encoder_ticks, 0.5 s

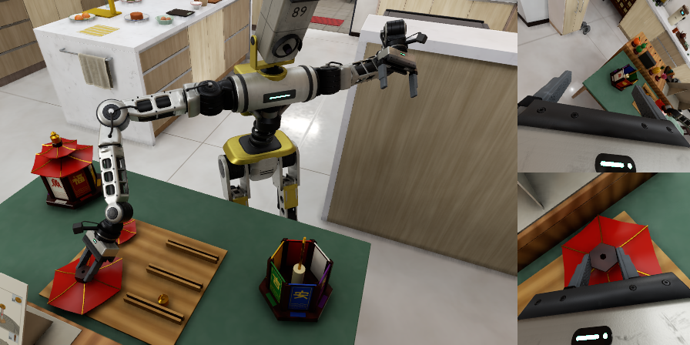R joints 75 93 -120 88 -152 42 111, 306 -698 64, 26 -64 -72, -93 -38 0, 45. L joints 108 105 -51 134 -64 79 39, 305 310 496, 74 -32 -59, -15 -94 32, 110. Torso joints 455. Base. Camera 1049 -472 953, -71 31 -63, 37 93 3
2902,3103,681,3044,316,2522,3313,45,3276,3238,1464,3574,1319,2944,2495,110,455,0,0,2048

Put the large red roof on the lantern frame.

2934,3203,797,3211,356,2601,3129,38,3276,3240,1463,3574,1319,2943,2493,110,455,0,0,2048
